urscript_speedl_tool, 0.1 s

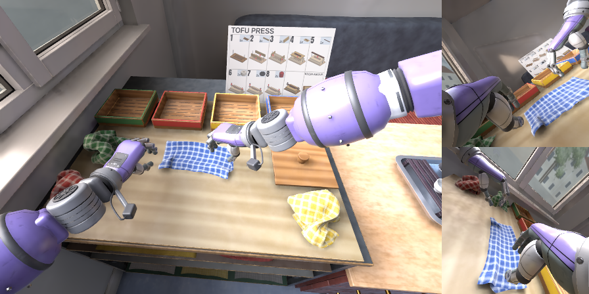R 2 457 360, -12 98 16, -82 -19 55, 45, tips 15 17 124, 21 77 125, 4 77 125, -13 77 122. L -201 441 330, 14 82 56, -19 57 -80, 20, tips 15 -29 124, 21 -64 125, 4 -64 125, -13 -65 122. Base. Head 0 50. Camera 539, 0 77 64, 100 0 0

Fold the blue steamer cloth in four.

speedl(in_tool([-0.029, 0.008, 0.027, 0.21, 0.21, -0.57]), a=5) # right
rq_move(134) # right
set_thumb([0.000, 0.000, 0.000]) # right
set_index([0.000, 0.000, 0.000]) # right
set_middle([0.000, 0.000, 0.000]) # right
set_ring([0.000, 0.000, 0.000]) # right
speedl(in_tool([0.000, 0.000, 0.000, 0.00, 0.00, 0.00]), a=5) # left
rq_move(202) # left
set_thumb([0.000, 0.000, 0.000]) # left
set_index([0.000, 0.000, 0.000]) # left
set_middle([0.000, 0.000, 0.000]) # left
set_ring([0.000, 0.000, 0.000]) # left
set_base([0.000, 0.000, 0.00])
set_head([0.00, 0.00])
